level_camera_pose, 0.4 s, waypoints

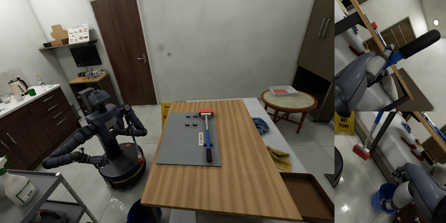R -643 915 820, 10 99 4, 93 -10 36, 41, tips 15 8 124, 15 85 125, 7 43 74, -10 40 66, -21 39 60. L -429 778 1031, 30 -28 -91, -93 11 -34, 0, tips 64 -97 78, 22 -39 61, 6 -39 52, -12 -37 47, -28 -35 52. Base. Camera 1583, -7 51 86, 99 14 0
R339729455510599504593490536041t500500500i500500500m500500500r500500500l500500500 L393695508530472409407511466000t500500500i500500500m500500500r500500500l500500500 B500500500

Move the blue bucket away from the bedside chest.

R339729455509599504593490536042m500500498r500501500l501500499 L393694508530472409407511466000t500501501i500498497m500495500r500497499l500498497 B513499439
